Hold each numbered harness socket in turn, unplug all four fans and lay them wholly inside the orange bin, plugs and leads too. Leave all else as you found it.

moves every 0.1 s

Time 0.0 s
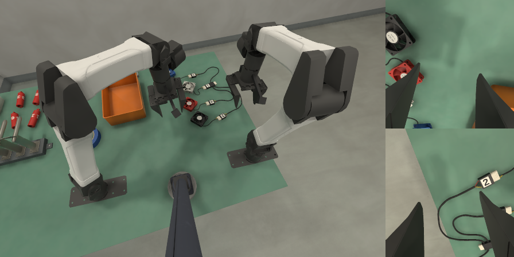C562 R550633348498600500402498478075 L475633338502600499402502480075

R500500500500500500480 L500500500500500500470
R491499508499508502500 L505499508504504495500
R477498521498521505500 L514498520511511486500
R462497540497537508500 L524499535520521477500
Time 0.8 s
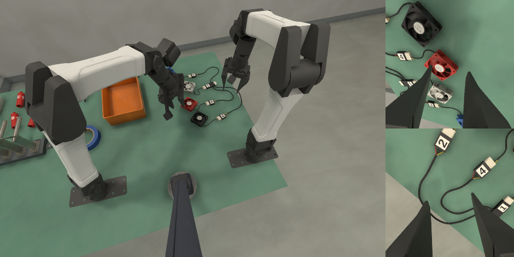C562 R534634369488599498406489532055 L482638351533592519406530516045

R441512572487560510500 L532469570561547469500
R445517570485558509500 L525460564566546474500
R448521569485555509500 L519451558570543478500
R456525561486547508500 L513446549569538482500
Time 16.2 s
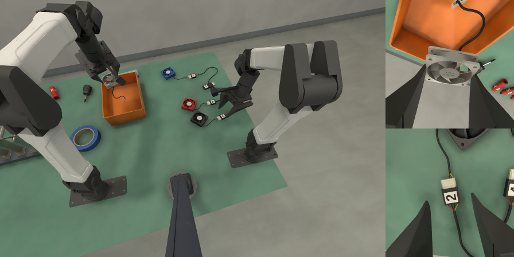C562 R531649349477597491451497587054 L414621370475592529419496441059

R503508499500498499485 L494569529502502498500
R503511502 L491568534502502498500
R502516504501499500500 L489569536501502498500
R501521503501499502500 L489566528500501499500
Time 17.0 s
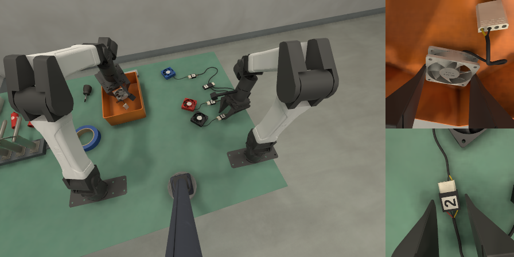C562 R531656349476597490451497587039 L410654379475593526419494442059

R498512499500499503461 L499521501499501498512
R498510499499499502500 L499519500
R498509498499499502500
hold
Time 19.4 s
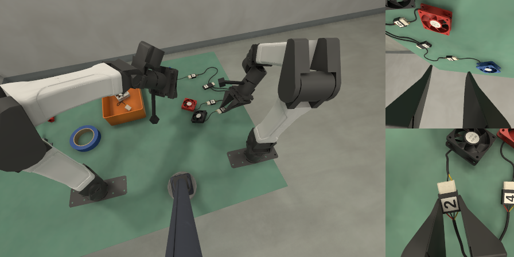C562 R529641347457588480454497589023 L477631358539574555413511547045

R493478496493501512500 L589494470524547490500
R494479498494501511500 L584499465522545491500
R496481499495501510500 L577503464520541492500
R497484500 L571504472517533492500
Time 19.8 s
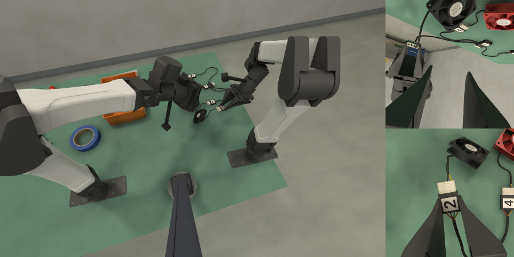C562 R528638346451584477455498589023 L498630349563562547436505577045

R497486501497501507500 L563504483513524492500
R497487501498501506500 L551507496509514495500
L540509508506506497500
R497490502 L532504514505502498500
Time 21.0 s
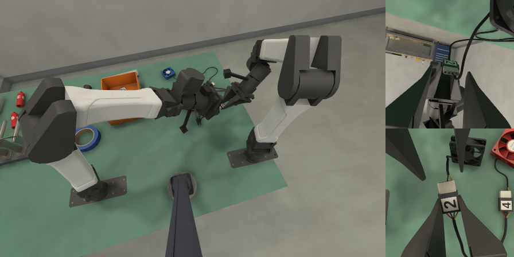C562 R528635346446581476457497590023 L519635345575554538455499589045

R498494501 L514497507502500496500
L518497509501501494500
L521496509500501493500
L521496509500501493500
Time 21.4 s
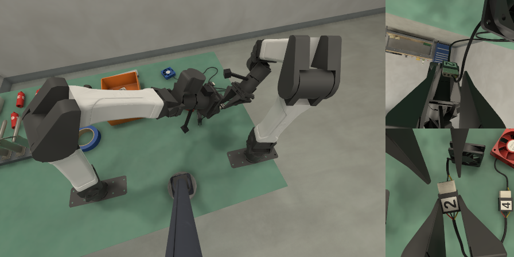C562 R528634346446581476457497590023 L520635346576553538455499590036

L518495508500501493464
L515495506
hold
hold
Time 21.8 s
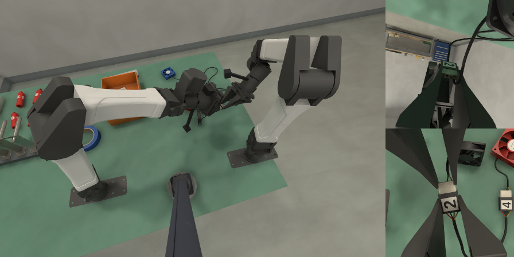C562 R528635346446581476456498590023 L521636347576552539455500589020

R500496504500500501500 L511496503500501496500
R513509518508499493500 L496499499497499500500
R529523535516498483500 L480504495494497505500
R543533549523498475500 L470508491492495509500
R556541563529499467500 L462512488490494512500
R568545574533500460500 L455515484488494515500
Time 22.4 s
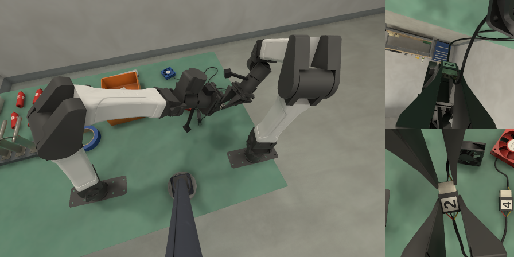C562 R529635347447582478456496590023 L521636348576552539454500589020

R577548583537501455500 L450517482487494516500
R579549585537502454500 L450517481486494517500
R579548584537502454500 L450517481
R577546583
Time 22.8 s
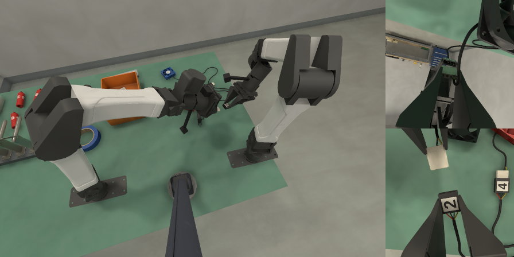C562 R538643356465593491455492589023 L515639345571560537453501588020

hold
hold
hold
hold
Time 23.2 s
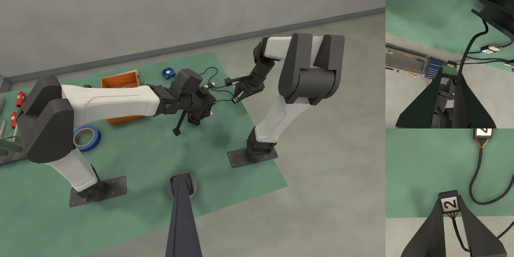C562 R547647366482598506454486588023 L511640343567566535451503587020

hold
hold
hold
hold
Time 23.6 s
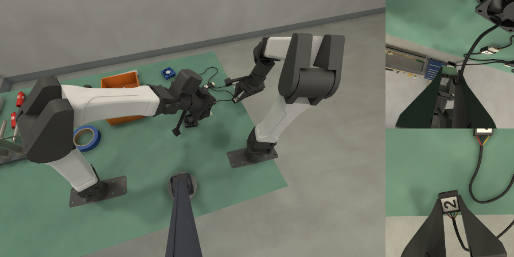C562 R548647366483598506454487588023 L510640343566566535451503587020

R486503489494498506500 L491507499498501507500
R469505469486495514500 L491517499497505512500
R453508454479492522500 L491524497495508515500
R443511444474491526500 L492529496494511517500
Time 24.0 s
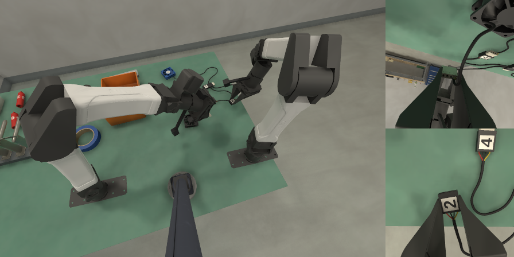C562 R541649362475597498451489586023 L510643343563571532454501589020

R448516448477491524500 L492533495493511517500
R460519462483493519500 L490534492492511516500
R476519478 L492531493492509513500
R487519490496497507500 L494528495494508510500
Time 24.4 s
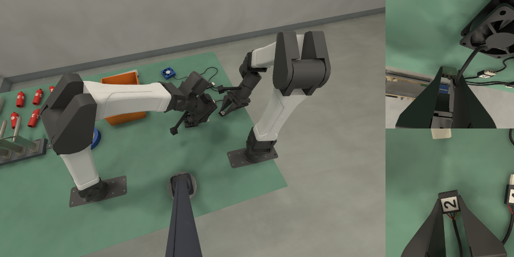C562 R531653350462590479447497585023 L508650342556579525460500592020

R494517497 L496525496
R496514498501498503517 L496523497497504503520
R497511498 L497518498
L498515498
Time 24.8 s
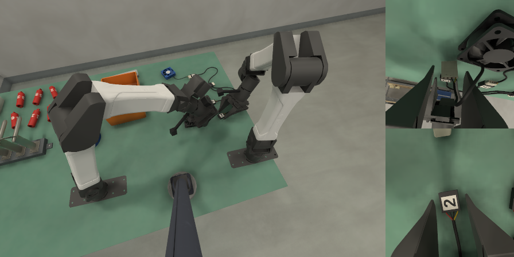C562 R531657349460589478447497585040 L507654342553582521463500593040

hold
R497502498 L497513498498501501500
R500486499500500502500 L490506497496502506500
R504469501500502502500 L480498495494502512535
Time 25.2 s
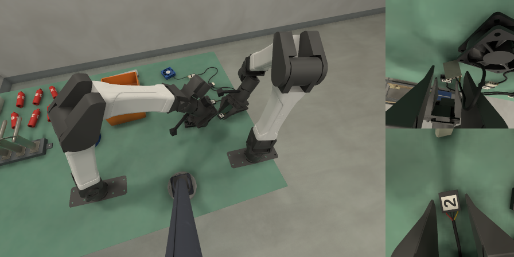C562 R531657350460589478447497585040 L507655341552583521464500593040

R512456504501507502500 L463494495490504523500
R520447509502512502500 L450490498488506532500
R525454513504514502500 L442490503486507536500
R524467510503513501500 L437496503484508538500
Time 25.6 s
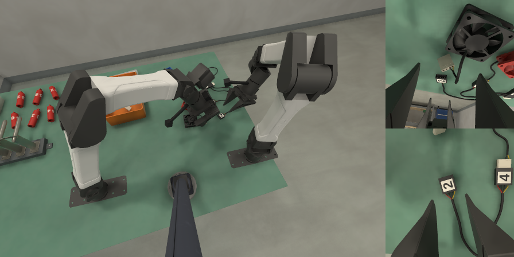C562 R536647353458590486456494590040 L502649343540590515467499594075

R515480504 L445501503486506532500
R507487501 L460503504490504523500
L473504501494503515500
L483503500
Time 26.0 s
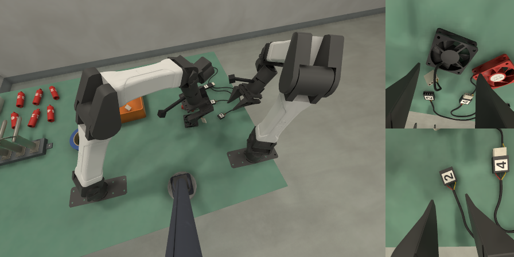C562 R540644354457590488463495593040 L492648346521598505470501595075

hold
hold
hold
hold
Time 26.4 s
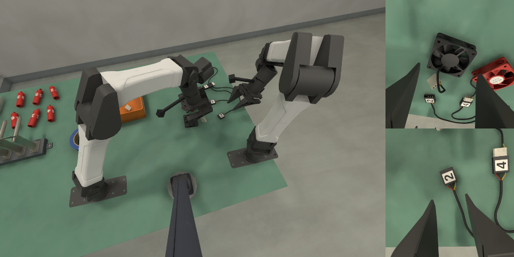C562 R540644354457590487463495593040 L491648345518598504471502596075

hold
hold
hold
hold
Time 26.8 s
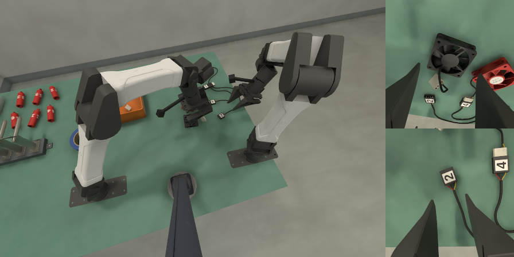C562 R540644354457590487463495593040 L491648345518598504471502596075

hold
hold
hold
hold
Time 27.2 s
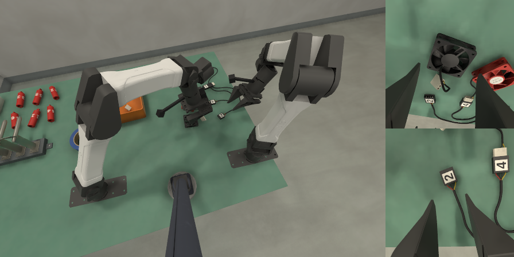C562 R540644354457590487463495593040 L491648345518598504471502596075

hold
hold
hold
hold
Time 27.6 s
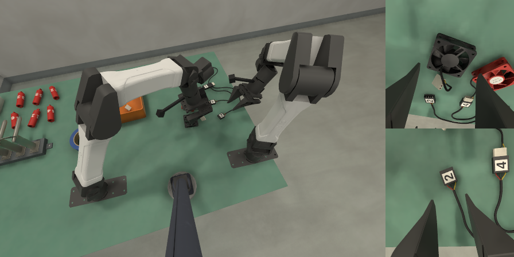C562 R540644354457590487463495593040 L491648345518598504471502596075

hold
hold
hold
hold
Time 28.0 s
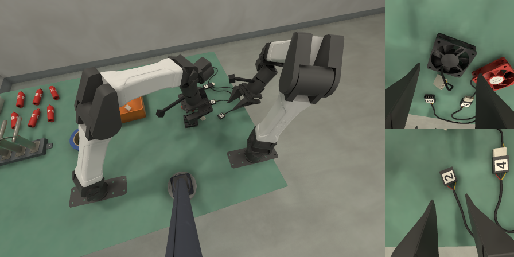C562 R540644354457590487463495593040 L491648345518598504471502596075

hold
hold
L498513507501502502500
L501522508502503501500
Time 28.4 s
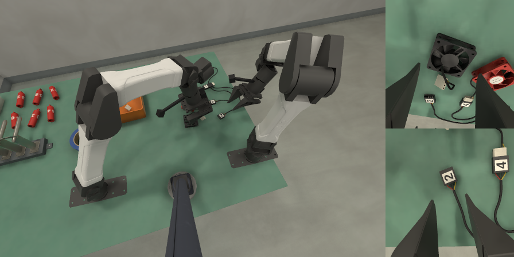C562 R540644354457590487463495593040 L491648345518598504472502596075

L503531507502504500500
L503538505501505500500
L501538501
L501533500499504502500
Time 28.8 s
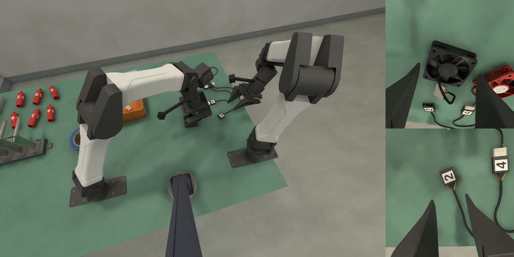C562 R540644354457590487463495593040 L491654345518598503474501597075

L501526500
L501522501499502501481
hold
hold
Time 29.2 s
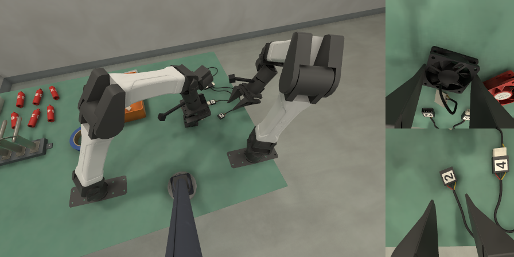C562 R540644354457590487463495593040 L491656345519598503475501597061

hold
hold
hold
L499517499499501502490
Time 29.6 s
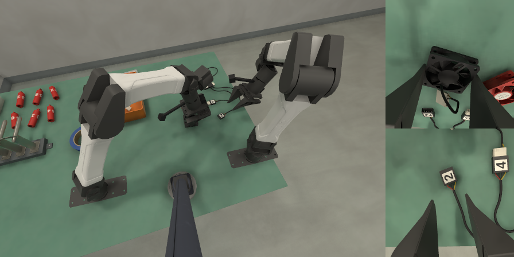C562 R540644354457590487463495593040 L491656345519598503475501597061

hold
hold
hold
R500492503502500501515 L499515499
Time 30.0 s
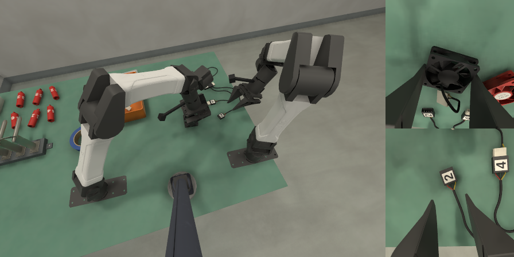C562 R540644354457590487463495593040 L491656345519598503475501597061

R499493508498501499500 L498502498498501502500
R497494516494503497500 L496487497
R494492532493504494500 L492469499499502502500
R491493547492505492500 L487451502501503501500
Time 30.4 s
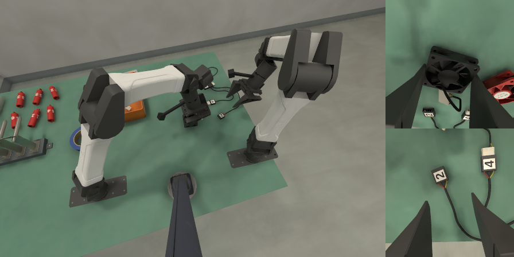C562 R539642360459590487463497593055 L491654345517598502475502597061

R485493560493505490500 L482435506503504500500
R480493569494505490500 L474423509505505500500
R473495571495506490500 L464411513508506499500
R468499568495506490500 L456405515510507497500
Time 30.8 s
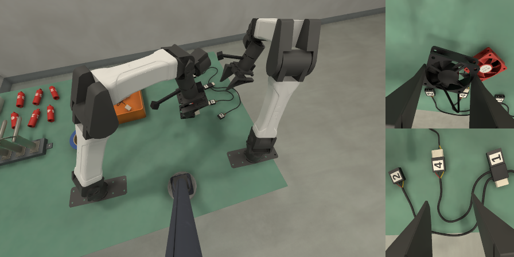C562 R533639379464593488464498593055 L488641347518598504478500598061

R461502562494507490500 L447408515511508497500
R455506557494507490500 L441415514512509497500
R449511552495507491500 L437425514512510497500
R445518544495507491500 L435436514511511496500
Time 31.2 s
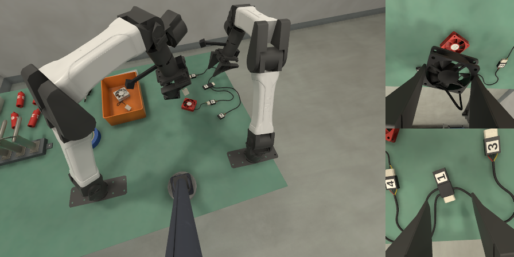C562 R517639403469595493467496594055 L472616354524596515483489598061

R444524535496506492500 L432451516510511497500
R446530528497506493500 L429464519509511498500
R455532524500505495500 L430474523509511499500
R466532521502504496500 L431481525510511500500
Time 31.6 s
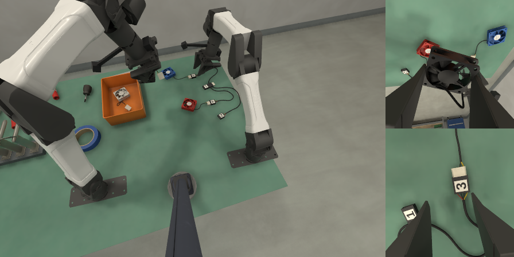C562 R499645413472596496468494594055 L450605363526593525486479597061

R482530512500503496500 L432487528510511501500
R494526505498502496500 L433489532511510501500
R501519503 L434493531511509501500
L436498528
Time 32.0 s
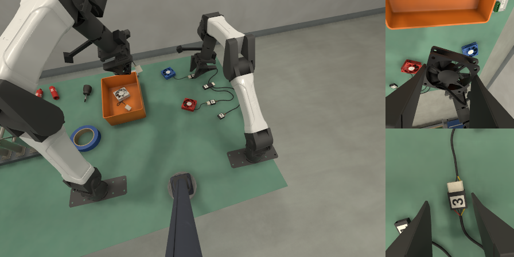C562 R496651412474596493468498595055 L428604371524592529489472595060

R501509507 L445501523508507501500
R500506509 L455504518
L470504514504505500500
L482504511503504499500
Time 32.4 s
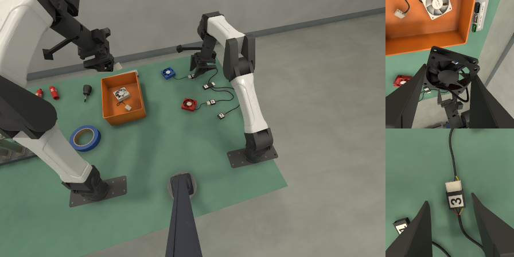C562 R497651412474596492468499595055 L414605375523592533491469595060

L492505509502503498500
hold
L501505507
hold
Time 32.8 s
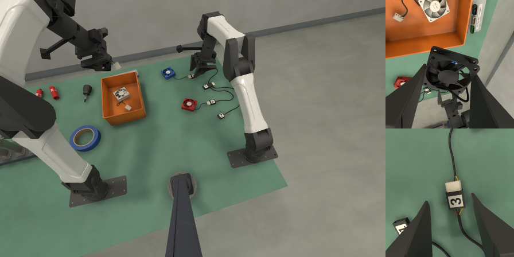C562 R497651412474596492468499595055 L412605376523592533492468594060

hold
L505509508499496497500
L512515511496489495500
L518531512490483495500
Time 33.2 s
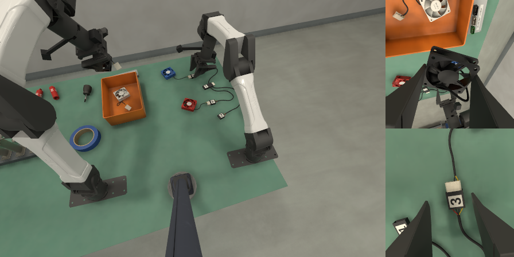C562 R497651412474596492468499595055 L412606376523592532488470595060

L523550514485480496500
L523567512481483498500
L517579507479488501500
L510576500483492502500
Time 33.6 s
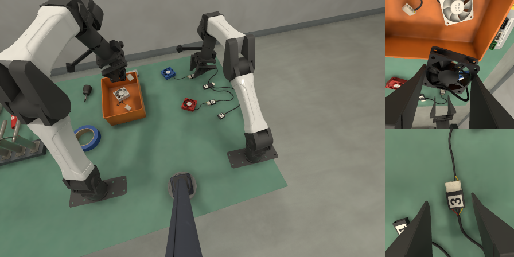C562 R497651412474596492468499595055 L419623378523596517476489596060

L506566492
R502502511504503500500 L506556485
R503496516507504501485 L508547483
R505496518508505502500 L509540485503499502500
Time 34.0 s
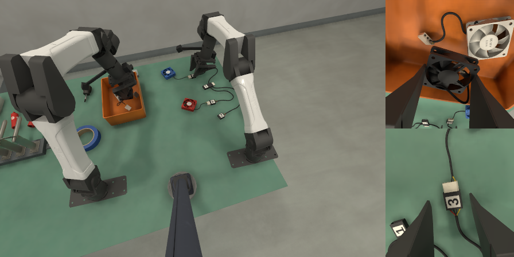C562 R496652413474596494468497595041 L421645369522598501473505596060

R506500516507505502500 L507528489506499501500
R506499515 L504516497508499501500
R505497513 L502508503508499501500
R503497510506503502500 L501507503505500501500
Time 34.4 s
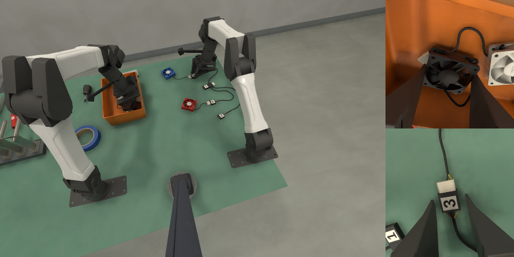C562 R498656414473596495470497595040 L422653364522598501473505596060

R503504508504503500460 L501511501502500502511
R503506507503503500500 L501511499500500502500
hold
L501508499
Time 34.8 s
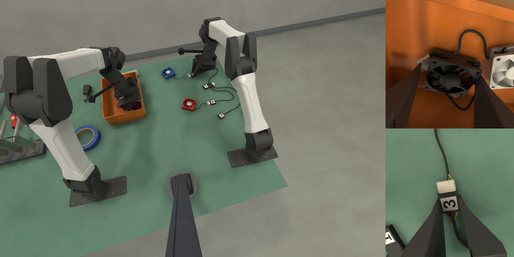C562 R498656415472596497471494595023 L422654364522598501473505596071

R504505502
R504498500500502499500 L500494496499500502500
R505487498499502499500 L500473492497500502500
R501476495498502501500 L501451491497499501500
R495465491498501503500 L504430493498498500500
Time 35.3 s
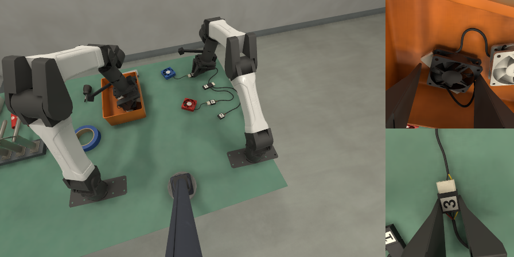C562 R498655414472596496471496596023 L422650364521598499473507596071

R489456488498499506500 L515422500503495494500
R482451484499498509500 L531427504507492486500
R479451478497496511500 L551440517513489476500
R477451470496495512500 L572454538520488465474
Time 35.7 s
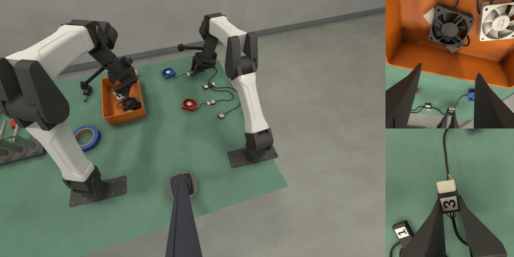C562 R495649411468595492470498595023 L428633368530595509468501595069

R474452466495494514500 L586463554524489458500
R474453463495493514500 L593465565527491453500
R477455462495493514500 L592473563524495452500
R479456464495493514500 L588487553518500452500
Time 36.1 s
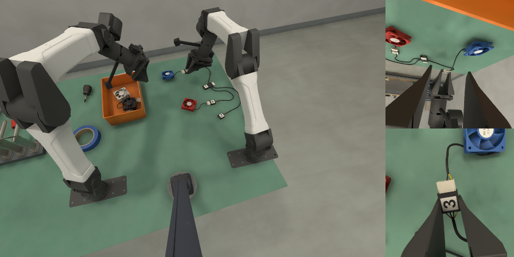C562 R489641405460591488466498594023 L447629381556578527459497591045

R482457467496494513500 L578497543512503458500
R484458469497494512500 L566507534508504466500
R487462473498495510500 L555513530505503478500
R490468477 L547512527504501488500
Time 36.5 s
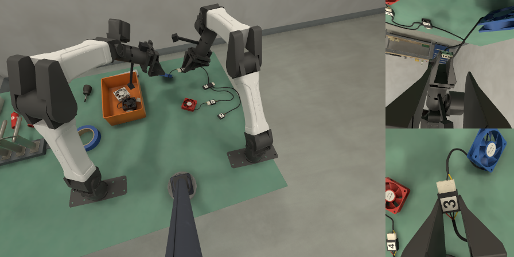C562 R485633398453586483462498593023 L466629392578552534460501592045

R493474482499496506500 L539507523503500494500
L532503518503500497500
L522498516
L512497514504499499500
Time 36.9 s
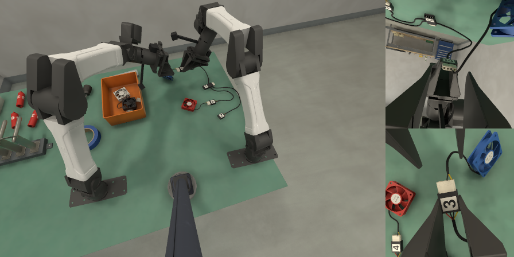C562 R484631396451585482461498592023 L475631394581549532462502592045

R498484490
hold
L503502510502498500491
L505502510501498500500
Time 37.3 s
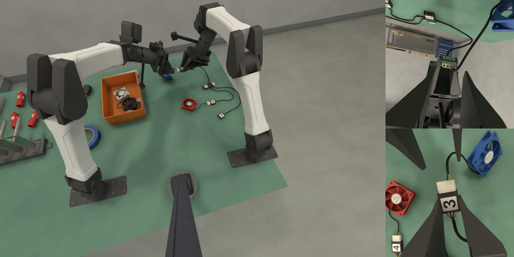C562 R484631396451585481461498592023 L475630395581549533462501592036

R498485491 L507502511
L511503512501498499500
L515505513
L519507513500499498500
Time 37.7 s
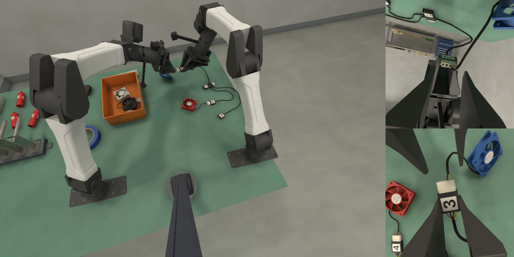C562 R484631396451585481461498592023 L476630396581548533461502592036

L521508514
L518507514
L514505513501499499464
L510503512
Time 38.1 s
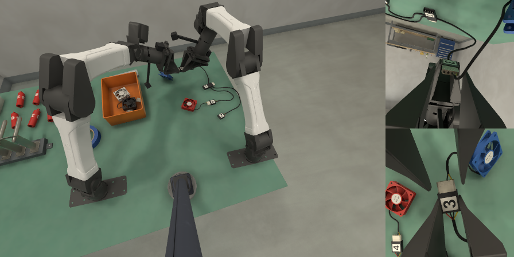C562 R484631396451585481461498592023 L481632397582548532462504592025

L507502511
hold
R497486491
R510501497500500497500 L494497509500496501500
R531524507500502487500 L478491508498492503500
R550540516500505479500 L464489508496489504500
R565549521502506472500 L454492507494486506500
R589558529504509463500 L438495505490482508500
R617570536505512453500 L419500502487478510500
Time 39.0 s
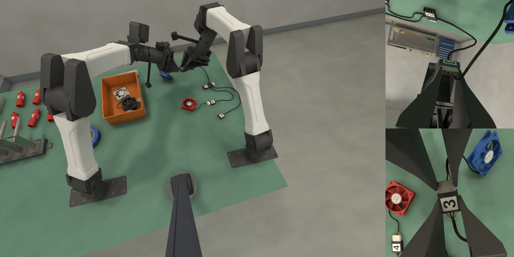C562 R486632398453586482463498593023 L479632398581548533461504592020

R628574538506513448500 L412501501485476511500
R628573538 L412501502
R626570539507512449500 L414499503487477511500
hold
